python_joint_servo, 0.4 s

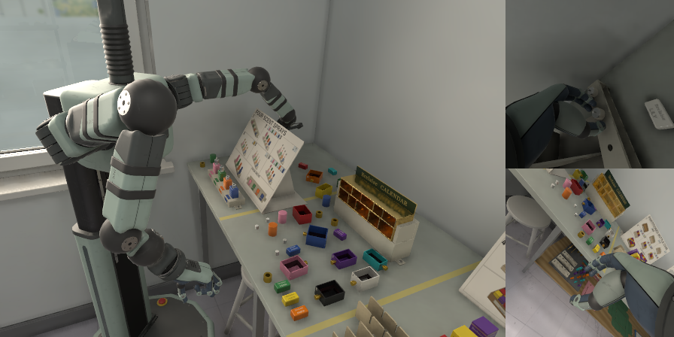R joints 119 10 -30 128 -57 18 -76, 383 -238 100, 0 -1 -100, 74 68 -1, 48, tips 13 9 105, 20 69 105, 6 70 105, -8 33 55. L joints 102 43 -23 62 30 -42 83, 276 683 71, 0 0 -100, 87 -50 0, 29, tips 12 -19 104, 20 -60 105, 5 -60 105, -8 -34 55. Torso joints 813. Base. Camera 678 -715 708, -30 84 -46, 94 35 2
right.servo_j([2.079, 0.167, -0.527, 2.225, -1.004, 0.311, -1.327])
right.gripper.move(0.048)
right.move_thumb(0.013, 0.009, 0.105)
right.move_index(0.020, 0.069, 0.105)
right.move_middle(0.006, 0.070, 0.105)
right.move_ring(-0.008, 0.033, 0.055)
left.servo_j([1.784, 0.756, -0.394, 1.081, 0.524, -0.731, 1.455])
left.gripper.move(0.029)
left.move_thumb(0.012, -0.019, 0.104)
left.move_index(0.020, -0.060, 0.105)
left.move_middle(0.005, -0.060, 0.105)
left.move_ring(-0.008, -0.034, 0.055)
torso.move(0.813)
base.move(0.000, 0.000, 0.000)

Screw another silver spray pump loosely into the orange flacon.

right.move_index(0.020, 0.068, 0.105)
right.move_ring(-0.008, 0.034, 0.055)
left.servo_j([1.779, 0.757, -0.391, 1.078, 0.523, -0.730, 1.457])
left.gripper.move(0.015)
left.move_thumb(0.012, -0.026, 0.104)
left.move_index(0.020, -0.052, 0.105)
left.move_middle(0.005, -0.054, 0.105)
base.move(0.000, 0.000, -0.001)
